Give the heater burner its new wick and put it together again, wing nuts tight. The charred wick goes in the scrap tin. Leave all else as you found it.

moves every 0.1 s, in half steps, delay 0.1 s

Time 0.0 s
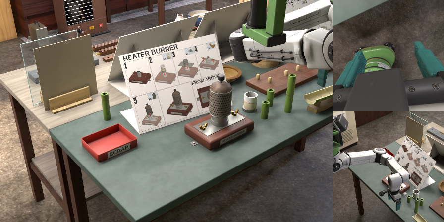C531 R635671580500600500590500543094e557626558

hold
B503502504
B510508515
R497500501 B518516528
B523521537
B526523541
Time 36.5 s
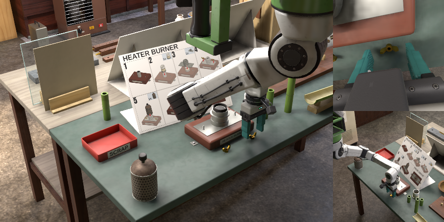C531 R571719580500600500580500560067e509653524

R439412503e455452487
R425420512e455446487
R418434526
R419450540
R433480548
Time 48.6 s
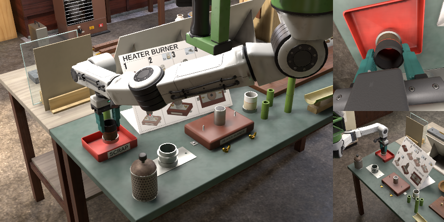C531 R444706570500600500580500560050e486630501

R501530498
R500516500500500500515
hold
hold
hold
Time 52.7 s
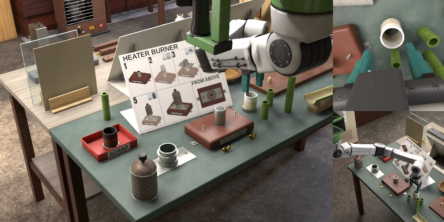C531 R578700627500600499580500560065e532633559

hold
hold
R499514502
R496530507
R494546511
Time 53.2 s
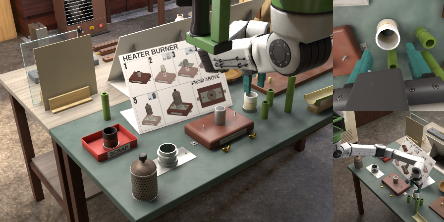C531 R579703628500600500580500560065e533634560

R492554511
R493546508
R495530504502502501480
R498516504
R499508502500500500500
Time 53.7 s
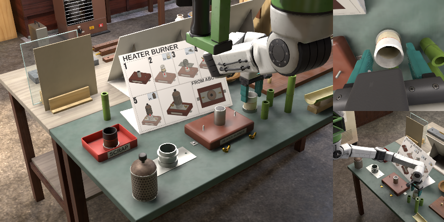C531 R577714630500600500581500559065e538638559

hold
hold
hold
hold
hold
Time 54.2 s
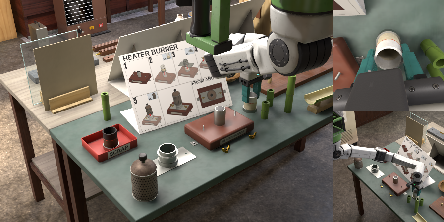C531 R577714631500600500580500559048e538639560

hold
R500482500500500500497
R497462496e479482500
R484442484e456478492
R470434468e439482478
R457432454e429484468
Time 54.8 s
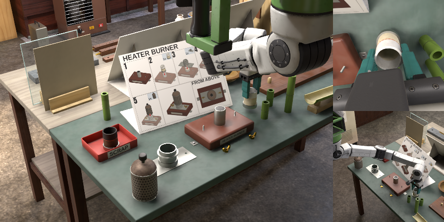C531 R576707629500600500581500559047e534636559

R452436442e424486459
R444442435e423492449
R441448433e426492444
R439454433e430492441
R438456430e433492439
